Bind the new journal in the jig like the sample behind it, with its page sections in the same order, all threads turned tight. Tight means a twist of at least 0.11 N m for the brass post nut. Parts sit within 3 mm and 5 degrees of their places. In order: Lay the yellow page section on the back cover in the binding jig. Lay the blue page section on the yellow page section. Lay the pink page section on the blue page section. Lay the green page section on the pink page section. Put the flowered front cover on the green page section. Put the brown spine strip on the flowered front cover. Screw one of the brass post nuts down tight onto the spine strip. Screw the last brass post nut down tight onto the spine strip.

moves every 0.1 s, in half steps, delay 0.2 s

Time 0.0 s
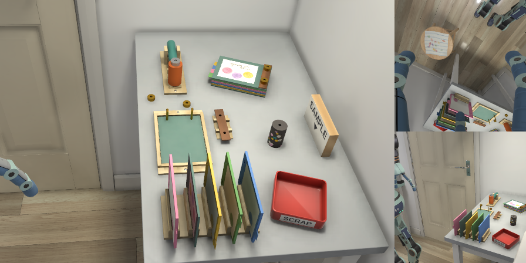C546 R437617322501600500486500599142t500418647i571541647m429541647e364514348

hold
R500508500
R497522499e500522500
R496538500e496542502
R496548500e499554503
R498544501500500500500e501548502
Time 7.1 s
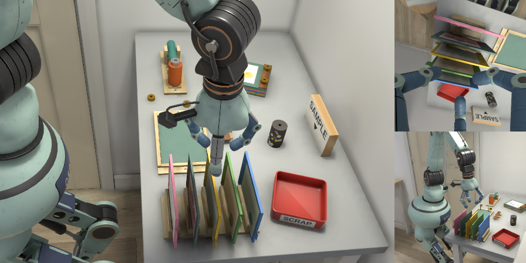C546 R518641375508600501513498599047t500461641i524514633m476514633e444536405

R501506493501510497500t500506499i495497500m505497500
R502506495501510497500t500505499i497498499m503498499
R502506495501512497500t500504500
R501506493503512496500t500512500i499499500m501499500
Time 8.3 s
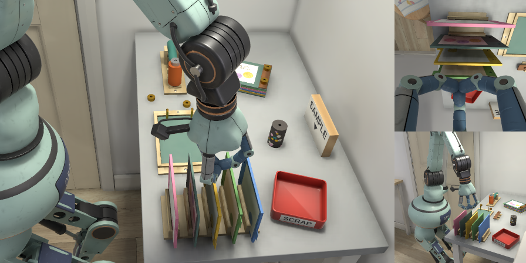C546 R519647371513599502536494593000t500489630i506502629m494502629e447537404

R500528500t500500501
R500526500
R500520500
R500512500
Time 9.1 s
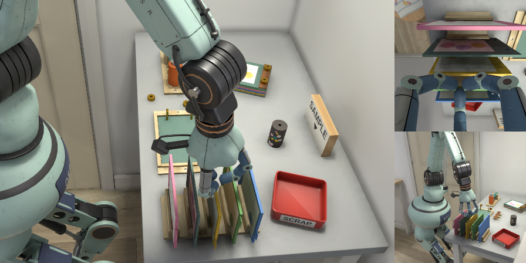C546 R519656371513599502538493592008t500487633i510506632m489506633e451539401

Rm503499503
hold
Rm502499504
Rm499500505
Rm498501505
Rm496502505
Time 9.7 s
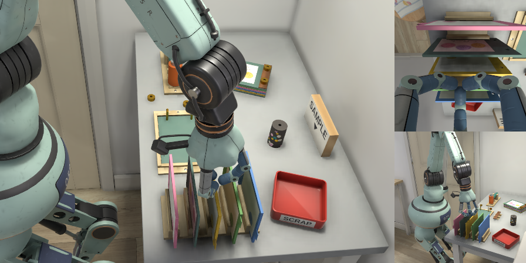C546 R519656371513599502538493592007t500487633i510506632m491505636e451539401

Rm495503505
Rm495503505
hold
hold
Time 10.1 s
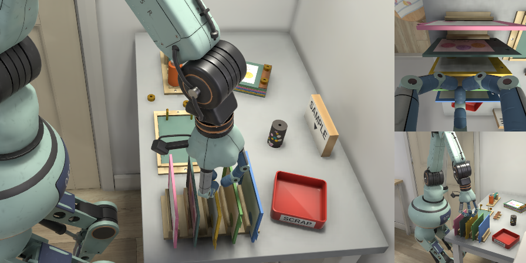C546 R519656371513599502538493592011t500487633i510506632m486508644e451539401

R499508498
R497516495
R497524495502500499500
R497530495
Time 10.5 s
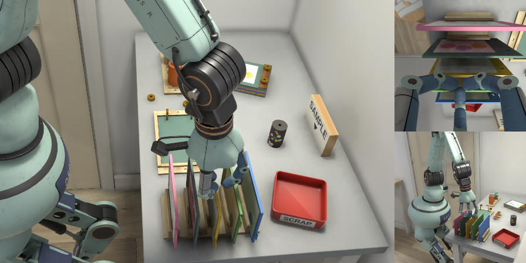C546 R519657371513599502538493592013t500487633i510506632m484509646e452539401

R501534497
R504530500499500498500
R503524501
R503516501m499501501
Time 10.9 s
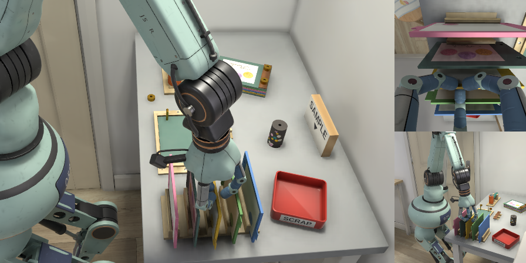C546 R519664370514599502538493592013t500487633i510506632m484509646e455541399

R503508501m497502502
Rm494504503
Rm492506503
Rm490507503
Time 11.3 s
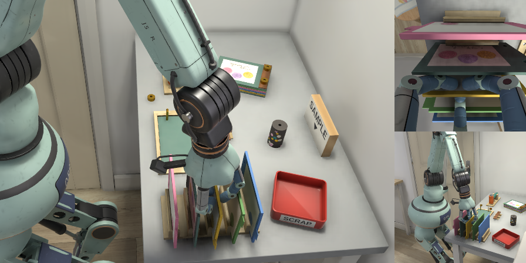C546 R519666370515599502538492592011t500487633i510506632m486508646e457542398

Rm504499501
Rm512494497
hold
hold
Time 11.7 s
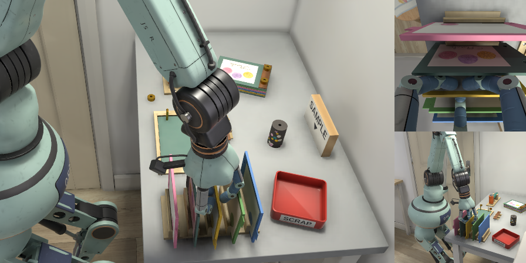C546 R519666370515599502538492592011t500487633i510506632m486508647e457542398

Rm507496498
Rm508496498
Rm509495497
hold
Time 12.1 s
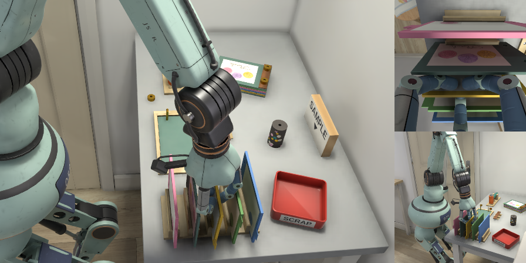C546 R519667370515599502538493592007t500487633i511506632m491506647e458542398

Rm510495496
Rt500501499
hold
hold
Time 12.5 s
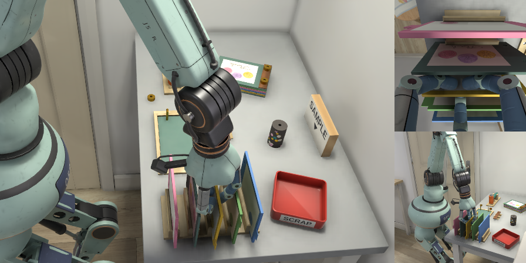C546 R519667370515599502538493592007t500487633i511506633m492505648e458542398

hold
hold
R500494500501500497500
R500486500501500490500
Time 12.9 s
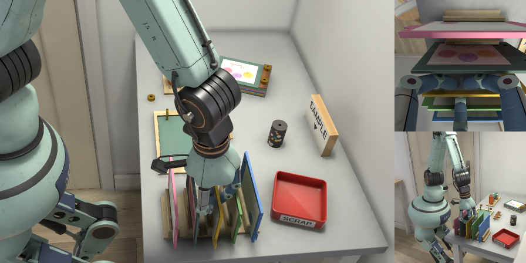C546 R519667370515599502538493592007t500487633i511505633m492505648e458542398

R498472501503500480500
R497456504504500473500
R497446511503500476500
R496440522502498483500
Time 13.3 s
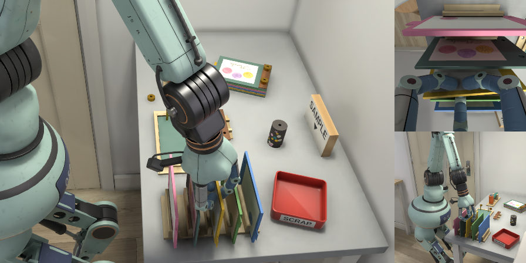C546 R519662370525597503537487592007t500487633i511506633m493505648e453540400

R493438542m509495496
R490442562m509495496
R490446578501500502500
R488454586501500506500m510495496
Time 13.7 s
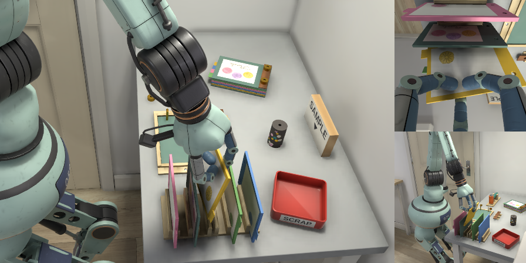C546 R518649377535593504535483592005t500487632i512505633m494504648e440535406

R490468578499500514500i499502500
R492482570497500524500m510494496
R497500561497500536500
R499514548496500543500
